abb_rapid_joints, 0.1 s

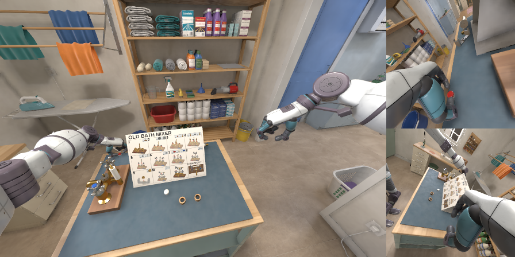R joints 90 90 -76 116 120 -69 -50, 473 -419 343, 0 0 -100, 32 95 0, 13, tips 24 35 134, 26 82 136, 9 54 93. L joints 78 35 -88 34 127 -59 -80, 849 380 12, -1 1 -100, -46 89 1, 15, tips 24 -33 134, 26 -83 135, 8 -54 93. Torso joints 561. Base. Camera 124 -16 707, 79 -15 -59, -18 -98 0
T_ROB_R: MoveAbsJ [89.8,90.4,-75.9,115.6,119.6,-69.5,-49.7], vmax, fine, tool0;
T_ROB_R: g_MoveTo 12.9;
T_ROB_R: Set_thumb [24.5,34.9,133.6];
T_ROB_R: Set_index [25.8,82.1,135.9];
T_ROB_R: Set_middle [8.8,54.3,93.0];
T_ROB_L: MoveAbsJ [78.3,34.5,-88.1,34.2,126.8,-58.7,-79.8], vmax, fine, tool0;
T_ROB_L: g_MoveTo 15.2;
T_ROB_L: Set_thumb [24.3,-33.3,133.5];
T_ROB_L: Set_index [25.7,-83.5,134.9];
T_ROB_L: Set_middle [8.4,-54.2,92.9];
Set_torso [561.3];
Set_base [0.0,0.0,0.0];

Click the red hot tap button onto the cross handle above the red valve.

T_ROB_R: MoveAbsJ [89.8,90.3,-75.9,115.6,119.6,-69.5,-49.7], vmax, fine, tool0;
T_ROB_R: g_MoveTo 13.3;
T_ROB_R: Set_thumb [24.4,34.9,133.6];
T_ROB_R: Set_index [25.7,82.6,135.8];
T_ROB_R: Set_middle [8.0,54.2,92.7];
T_ROB_L: MoveAbsJ [77.7,33.9,-87.6,33.0,126.9,-58.8,-80.6], vmax, fine, tool0;
T_ROB_L: g_MoveTo 15.3;
T_ROB_L: Set_thumb [24.4,-33.2,133.6];
T_ROB_L: Set_index [25.6,-83.6,135.0];
T_ROB_L: Set_middle [8.0,-54.3,92.6];
Set_base [0.2,0.1,0.0];
